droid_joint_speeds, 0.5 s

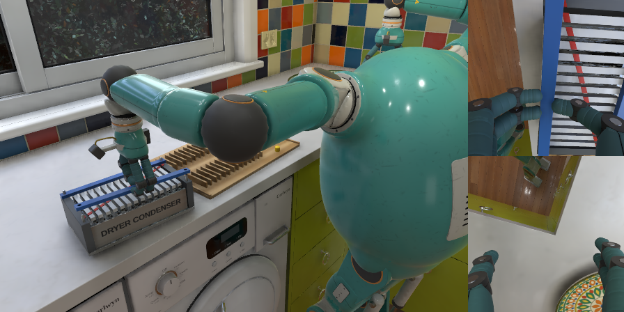R joints 71 104 -36 125 -63 99 -166, 311 -348 201, 1 1 -100, 84 54 1, 126, tips 0 -75 146, 12 74 147, -12 74 147. L joints 112 142 -104 113 -82 91 -1, 186 599 109, 1 2 -100, 99 13 2, 11, tips 0 15 129, 12 -12 130, -12 -12 130. Torso joints 477. Base. Camera -514 767 525, 77 -46 -45, -52 -85 -3

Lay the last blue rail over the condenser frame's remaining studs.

[0.00, 0.00, 0.00, 0.00, 0.00, 0.00, 0.00, 0.00, 0.000, 0.000, 0.000, 0.000, 0.000, 0.000, 0.000, 0.000, 0.000, 0.00, -0.02, -0.07, -0.07, 0.07, -0.04, -0.06, 1.00, 0.000, 0.000, 0.000, 0.000, 0.000, 0.000, 0.000, 0.000, 0.000, 0.000, 0.000, 0.000, 0.000]
